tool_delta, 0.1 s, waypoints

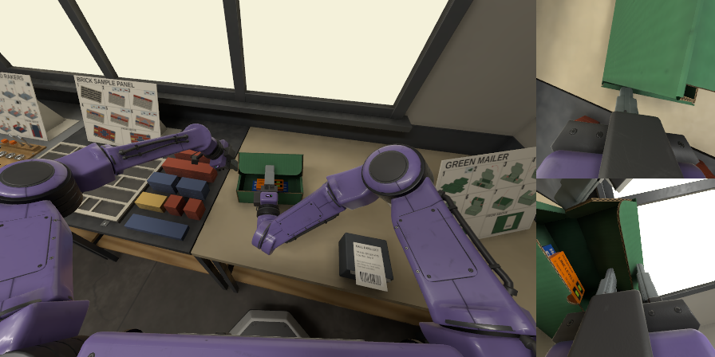R 6 471 423, 3 -15 99, 0 -99 -15, 38. L -119 538 513, 45 86 23, -3 27 -96, 0. Base. Head 2 50. Camera 1425, 0 76 65, 100 0 0

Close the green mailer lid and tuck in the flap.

R499487493535500500499 L497503508498499500500 B500500501 E499496
